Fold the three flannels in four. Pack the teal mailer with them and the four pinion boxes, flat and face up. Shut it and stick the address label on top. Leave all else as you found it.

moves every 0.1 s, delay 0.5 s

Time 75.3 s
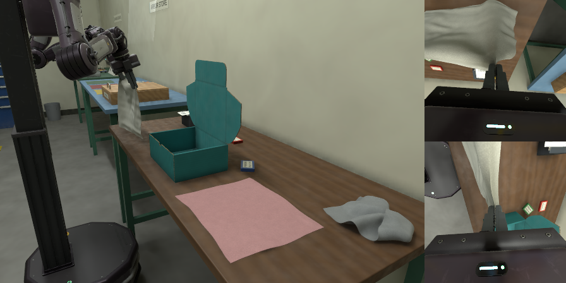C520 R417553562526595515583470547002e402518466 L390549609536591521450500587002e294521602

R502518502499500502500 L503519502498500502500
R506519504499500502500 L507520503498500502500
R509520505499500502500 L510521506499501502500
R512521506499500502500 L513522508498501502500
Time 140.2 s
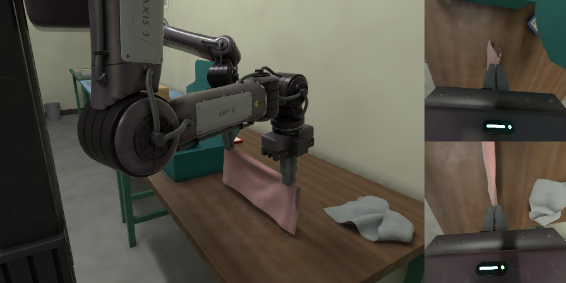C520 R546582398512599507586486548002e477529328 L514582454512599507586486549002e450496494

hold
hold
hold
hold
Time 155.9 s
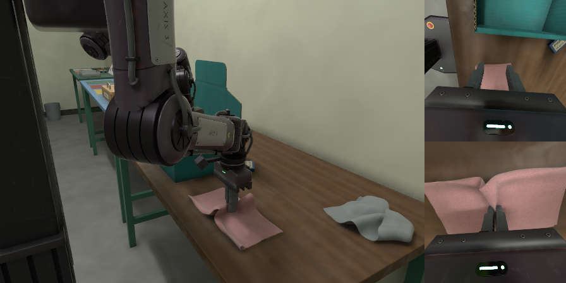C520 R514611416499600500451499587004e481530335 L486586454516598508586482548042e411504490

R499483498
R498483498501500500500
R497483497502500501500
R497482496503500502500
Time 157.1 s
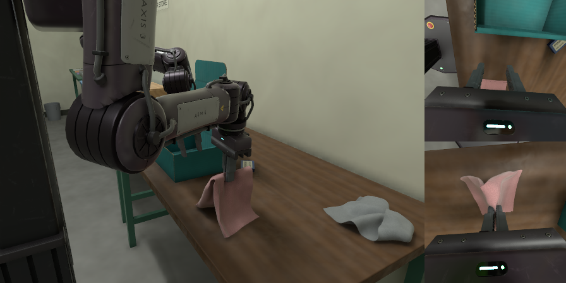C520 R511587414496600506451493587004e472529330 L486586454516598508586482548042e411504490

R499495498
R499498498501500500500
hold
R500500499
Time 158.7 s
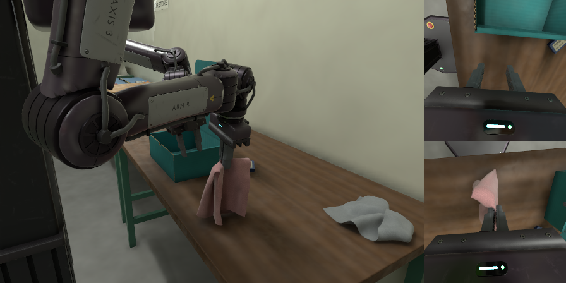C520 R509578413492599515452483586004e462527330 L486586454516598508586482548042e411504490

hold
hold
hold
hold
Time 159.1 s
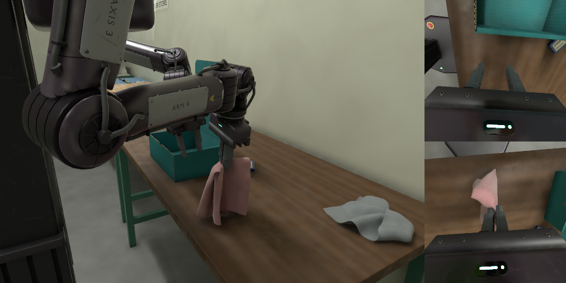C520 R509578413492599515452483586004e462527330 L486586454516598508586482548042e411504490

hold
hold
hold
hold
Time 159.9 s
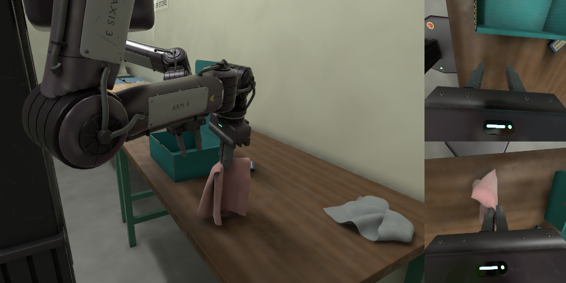C520 R509578413492599515452483586004e462527330 L486586454516598508586482548042e411504490

hold
hold
hold
hold
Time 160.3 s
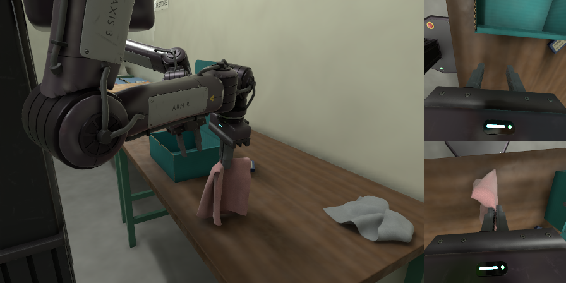C520 R509578413492599515452483586004e462527330 L486586454516598508586482548042e411504490

hold
R501502495501500501500
R503505490502500502500
R505507485504500502500
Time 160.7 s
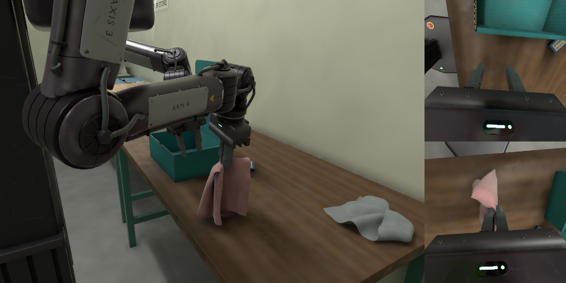C520 R509578413492599515452483586004e462527330 L486586454516598508586482548042e411504490

R506508483504500502500
R504506487503500501500
hold
R501500498 L500499499
R501500499500500500500
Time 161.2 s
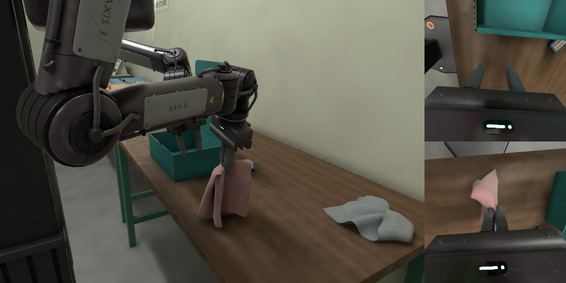C520 R510579411490598517452481586004e458526331 L486586454516598508586482548042e411504490

hold
hold
hold
hold
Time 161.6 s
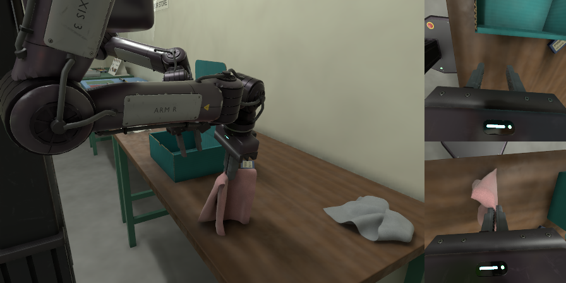C520 R511582406488597521453476585004e451523333 L485586454516598508586482548042e411504490

hold
hold
hold
hold
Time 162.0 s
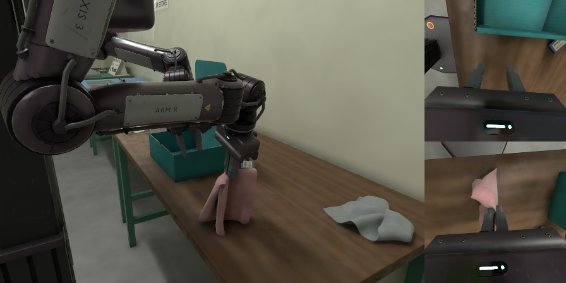C520 R512582406488597521453476585004e451523334 L486585454516598508586482548042e411504490

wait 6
R501500497501500498500
R503501496502501496500
R506503494503502494500
R507504493503502492500
R508504493504502492500
R509504493504502492500e509499475
R508504493503502492500
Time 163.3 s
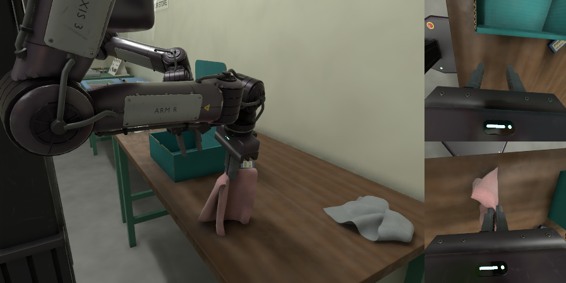C520 R512582406490597522452477585004e451523333 L486585455516598508586482548042e411504490

R508504492503501494500
R507503493504501496500
R505503494504501498500
R505503494504500500500
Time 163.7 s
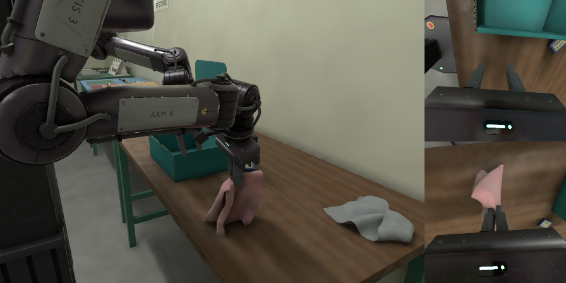C520 R516584403502596526453478585004e453523324 L486585454516598508586482548042e411504490

R505503494503500500500
R505504493503501500500
R506504493503501500500
R506503493502500500500
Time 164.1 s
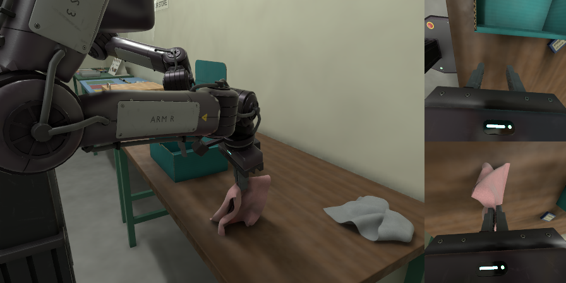C520 R519586400511595531452478585004e455522316 L486585454515598508586482548042e411504490

R505503493502500500500
R505504492503501500500
R505505491503501500500
R506505491503500499500
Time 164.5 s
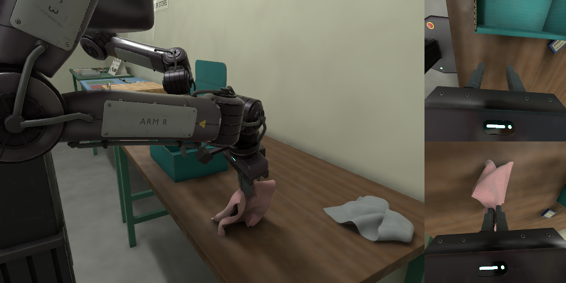C520 R521588398511593535453473584004e450520320 L486585454516598508586482548042e411504490

R506505491504500500500
R505506490503500502500
R505507490503500503500
R505509488503499504500e512507508
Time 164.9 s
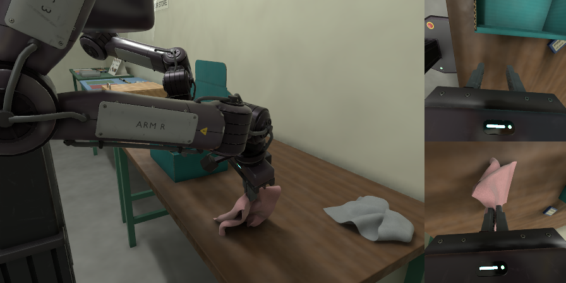C520 R524590395511592539454470583004e447520324 L486585454516598508586482548042e411504490

R504510487503498505500e519509501
R505511486503498506500e520509500
R505512486503499506500
R505512485504499506500
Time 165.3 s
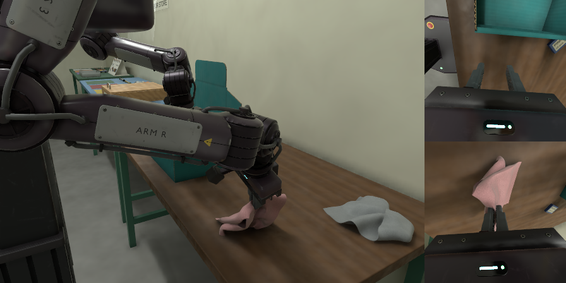C520 R527592391510590543454466582004e446520328 L486585454516598508586482548042e411504490

R504512486504498506500
R504511486504498506500
R505510486504498506500
R504509487504498506500
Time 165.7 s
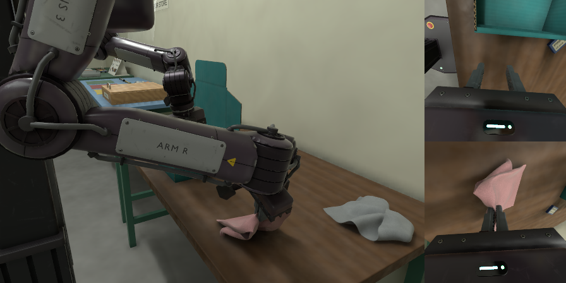C520 R529597386502588547455458579004e453524329 L486585454516598508586482548042e411504490

R504509487503498506500e525503490
R504508487503498506500e528501483
R503507488504497506500e529500481
R503506487505497507500e531498482
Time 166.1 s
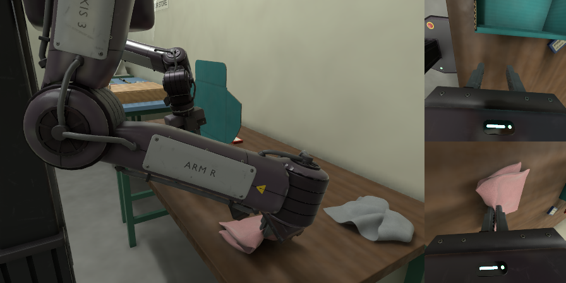C520 R531603380493585553457450575004e462527329 L486585454516598508586482548042e411504490

R503506487505497507500e533496483
R502506488505497507500e532495485
R502505488504497507500e532494489
R502504490504497506500e532493491
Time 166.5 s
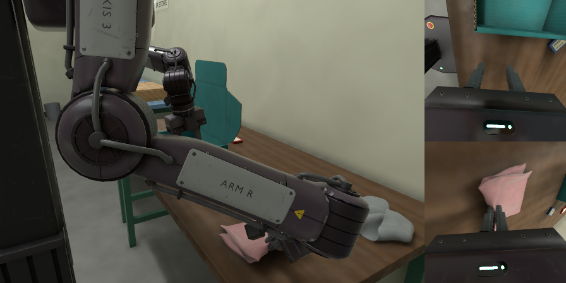C520 R533607374484581557460442571004e473528324 L486585454516598508586482548042e411504490

R502504491504497505500e532491491
R501503491503497505500e528491493
R501502492502498504500e522492496
Re512495498
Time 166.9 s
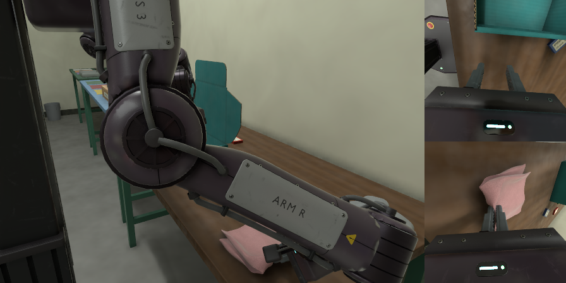C520 R534610369472573562464432564004e487527317 L486585454515598508586482548042e411504490

R499499498
hold
hold
hold
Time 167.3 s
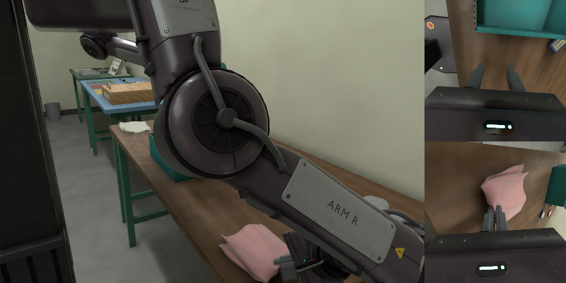C520 R535611365464568564467426559004e500523313 L486585454515598508586482548042e411504490

hold
R499500501
hold
hold
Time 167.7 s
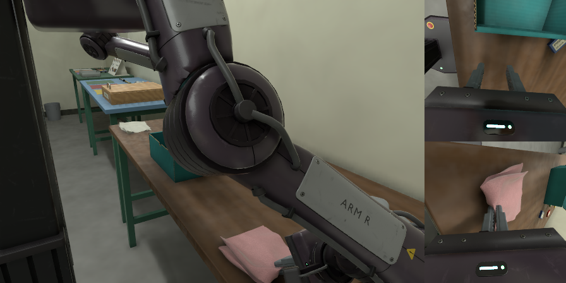C520 R535611364463567564467426558004e503522312 L486585454515598509586482548042e411504490

R499499500
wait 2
R499499500500500500505
R499498499500500500510
Re502497496
R500497499500500500517
R500497498
R501497498501500500503e502496496
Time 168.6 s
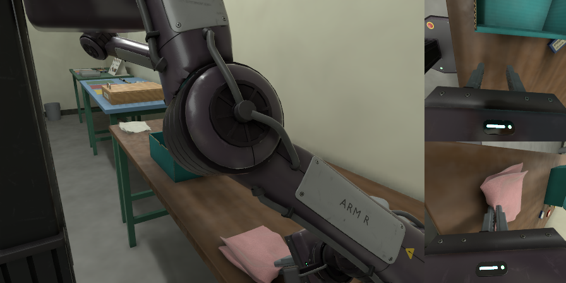C520 R535612365463567564467426558004e503522312 L486585454515598508586482548042e411504490

R502495495500500499500e504495491
R505492491499500499503e503494490
R507490487499500499500e504493488
R508488485498500499504e505491485
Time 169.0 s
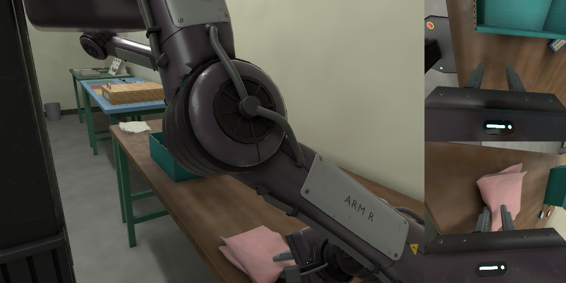C520 R535611364463567564467426558021e503521311 L486585454515598508586482548042e411504490

R507487487498500499500e504490484
R506486491497500498500e502489483
R503486496497501497500e497490482
R501486501497501496503e493490482
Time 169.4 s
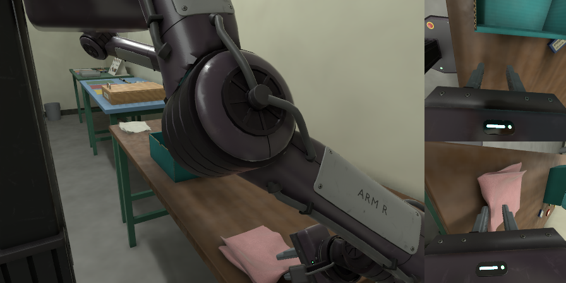C520 R537608361464568564467426559027e504520307 L486585454515598508586482548042e411504490

R498486504495501494500e491489481
R499484506494502493500e489488480
R498483508493502491500e488490483
R498483509492502490503
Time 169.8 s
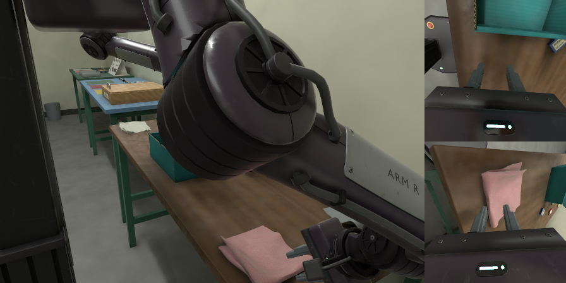C520 R541603356466571561465430562031e505515300 L486585454515598509586482548042e411504490

R498483510492503489500
R499483511491503489500
R498483511491502489500
R498484511491502489504
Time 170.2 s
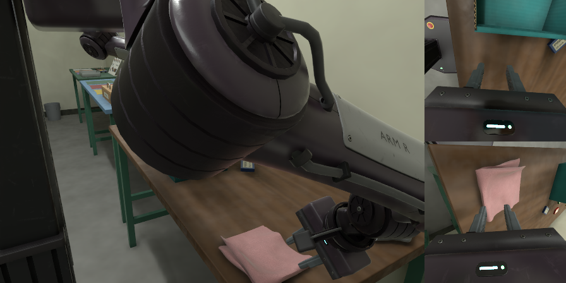C520 R541596358474579556460439568034e500510291 L486585454515598509586482548042e411504490

R498484510491502489500
R498484510492502489500
R498486509493502491500
R498488508494502492503
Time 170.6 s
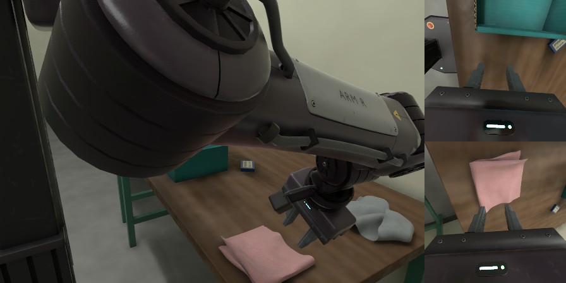C520 R540589363490589544454456577037e494507286 L486585454515598508586482548042e411504490

R498490506495502493500
R499492504496501495500
R499495502497500497500
R499498501499500499500
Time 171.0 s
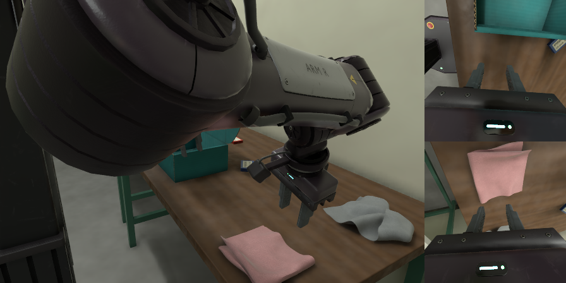C520 R540582368506594532451475584041e492507284 L486585454515598508586482548042e411504490

R499500500
hold
hold
hold
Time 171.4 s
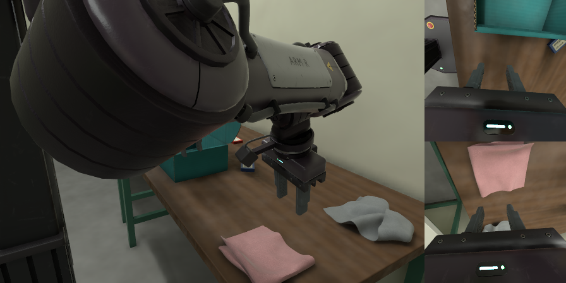C520 R540578370515596525451485586044e491508285 L486585454515598508586482548042e411504490

hold
R499500499
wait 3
R503501506499501500500
R509503512499502500500
R513505518498503499500
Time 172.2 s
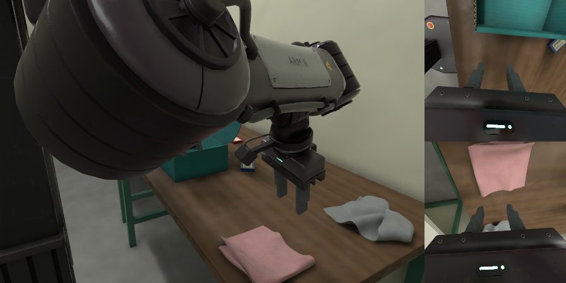C520 R540578370515596524451486586044e492508286 L486585454515598508586482548042e411504490

R515507522497504499500
R518508525497505500500
R520509527497505500500
R521509529497505500500
R522509530497505500503
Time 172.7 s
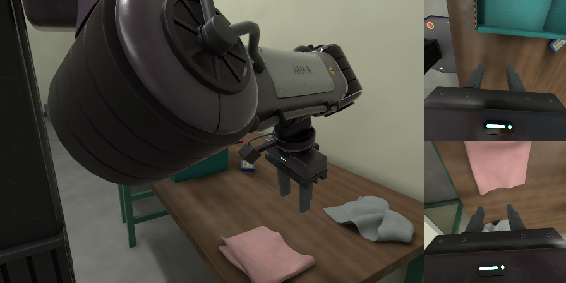C520 R543579374516596523453487587044e493511289 L486585454515598509586482548042e411504490

R522510529497506499500
R522510528497506499500
R522510527497505499500
R521510525497505499500
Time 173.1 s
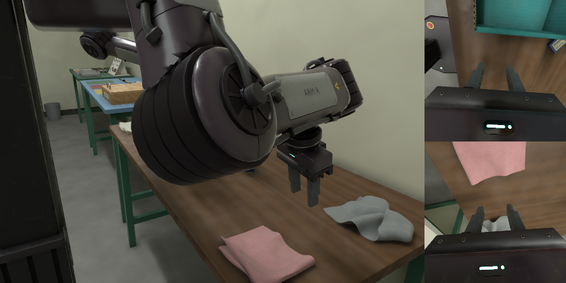C520 R552584385518597517460491591044e500519304 L486585454515598508586482548042e411504490

R519510521498504500500
R517510517498504500500
R515510514499504500500
R513511513500504500500
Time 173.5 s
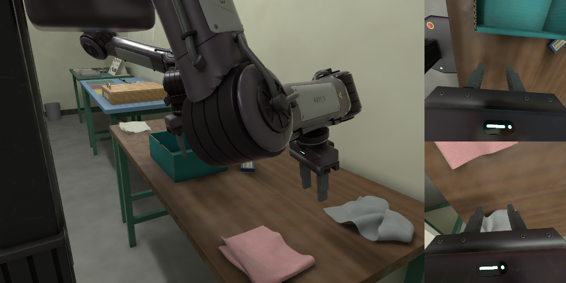C520 R562588398519598510468496595047e507523320 L486585454515598508586482548042e411504490

R513512511500503501500
R513511511500503501500
R511511510500503501500
R510511509500503501500
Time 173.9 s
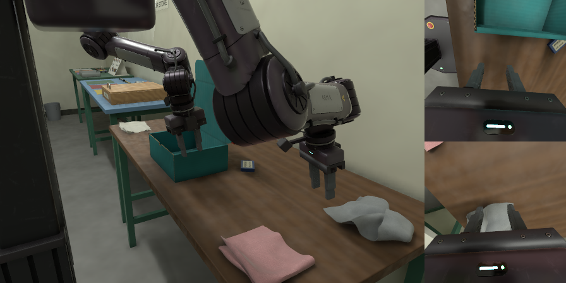C520 R571594408519598505474500597047e515521333 L486585454515598508586482548042e411504490

R508509507
R506506505501502500500
R503503502
hold
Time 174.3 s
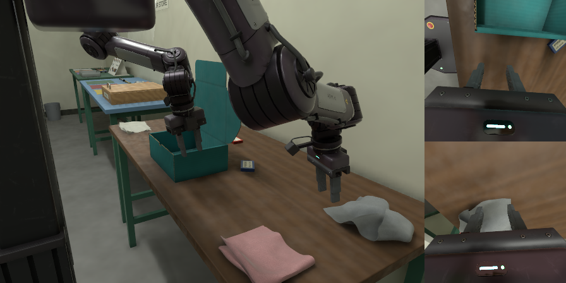C520 R577599413518598503479500598047e520519341 L486585454515598508586482548042e410504490

hold
hold
hold
R501504499
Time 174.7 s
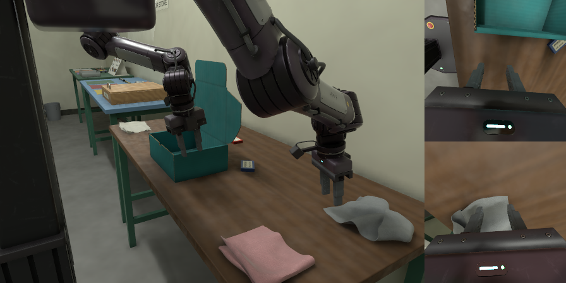C520 R581603416517599503482500598047e523516348 L486585454515598508586482548042e410504490

R504509500
R506513500
R506515500
R505514500
R504512500
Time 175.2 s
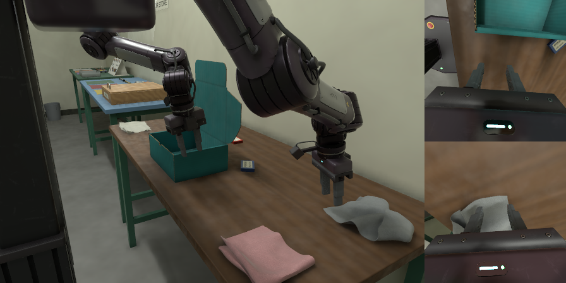C520 R581603416517599503482500598047e523516349 L486585454515598508586482548042e410504490

R501510499
R499507498
R499504499
R499503499
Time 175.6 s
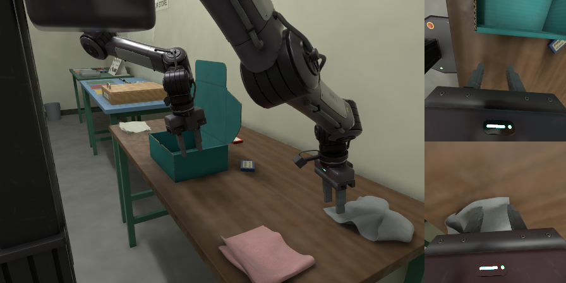C520 R583610417517599503482500598047e525514353 L486585454515598508586482548042e410504490

R499502498500500500497
R499502498500500500509
R499502498500500500504
R498502498500500500506
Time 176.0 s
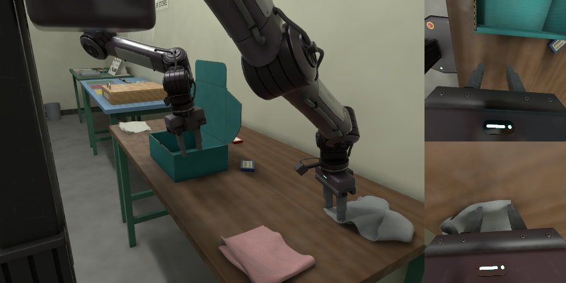C520 R584615417517599503482500598047e525512359 L486585454516598508586482548042e410504490

hold
hold
hold
hold
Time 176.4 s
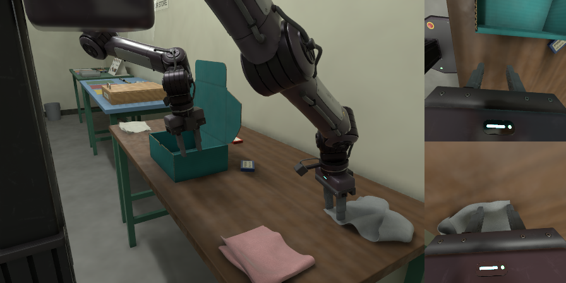C520 R585615417517599503482500598044e526511360 L485585454516598508586482548042e410504490

R498502497500500500494
hold
hold
hold
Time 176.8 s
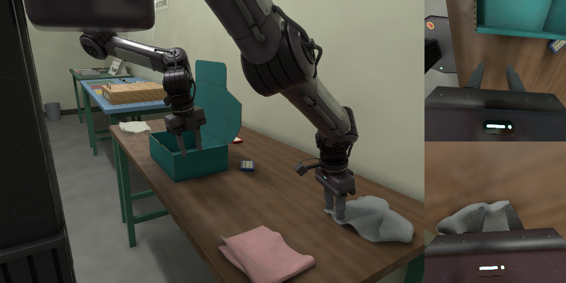C520 R585615417517598503482500598040e526511360 L486585454516598508586482548042e411504490

R498502497500500500494
hold
hold
hold
R498502497500500501494
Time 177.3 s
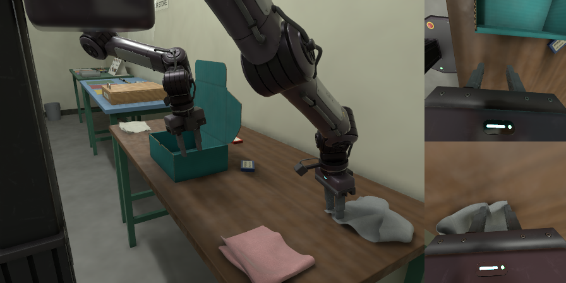C520 R585615417517598503482500598034e526511360 L485585454516598508586482548042e411504490

hold
R498502498500500500500
hold
R498502498500500500494
hold
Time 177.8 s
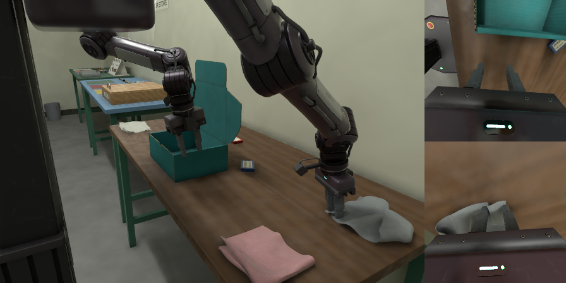C520 R585615417517598503482500598023e526511360 L485585454516598508586482548042e411504490

hold
hold
R497502497500500500494
hold
hold
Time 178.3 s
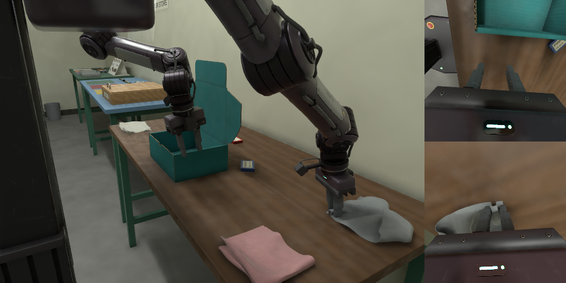C520 R585615417517598503482500598017e526510361 L485585454516598508586482548042e411504490

hold
R498502497500500501495
hold
R497502497500500500500
hold
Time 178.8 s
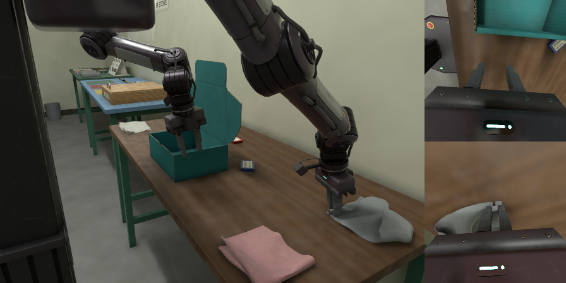C520 R585615417517598503482500598012e526511360 L486585454516598508586482548042e411504490

R498502497500500500495
hold
hold
hold
